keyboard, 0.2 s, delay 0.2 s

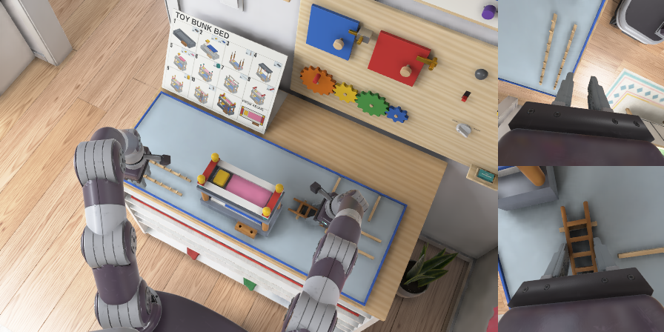R 194 1460 528, -38 90 20, 47 0 88, 47. L -323 1319 592, 0 100 0, -26 0 -97, 30. Base. Camera 2188, -1 90 43, 100 1 0

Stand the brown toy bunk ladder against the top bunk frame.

R> a5 r28 s17 i2 q2 l4 x11
